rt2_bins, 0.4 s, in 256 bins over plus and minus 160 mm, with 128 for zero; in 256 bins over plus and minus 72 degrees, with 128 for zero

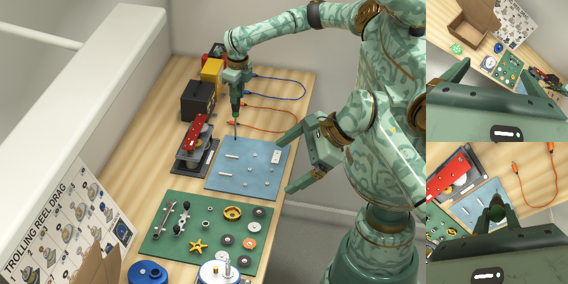R 397 -414 189, 1 1 -100, -62 -78 -1, 32. L 391 306 518, 66 -17 -73, -2 -98 21, 110. Base. Camera 636 1298 1396, -7 -77 -63, -99 10 -1

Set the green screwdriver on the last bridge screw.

0 145 127 165 128 128 135 201 128 128 128 128 128 128 0 128 128 128
